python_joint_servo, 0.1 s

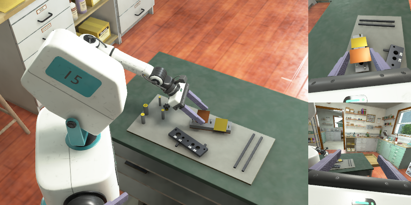R joints -4 52 112 142 -41 94 23, 191 -297 466, 84 54 -7, 53 -84 -8, 128. L joints 99 82 -122 109 -101 23 6, 532 360 77, 65 -30 -70, -42 -91 0, 70. Torso joints 347. Base. Camera 161 -837 1363, 10 71 -70, 98 -19 -5
right.servo_j([-0.070, 0.903, 1.959, 2.477, -0.713, 1.636, 0.404])
right.gripper.move(0.128)
left.servo_j([1.734, 1.439, -2.121, 1.899, -1.757, 0.406, 0.097])
left.gripper.move(0.070)
torso.move(0.347)
base.move(0.000, 0.000, 0.000)

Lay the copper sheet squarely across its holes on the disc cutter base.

right.servo_j([-0.070, 0.904, 1.961, 2.477, -0.712, 1.636, 0.405])
left.servo_j([1.718, 1.449, -2.126, 1.896, -1.754, 0.392, 0.083])
left.gripper.move(0.065)
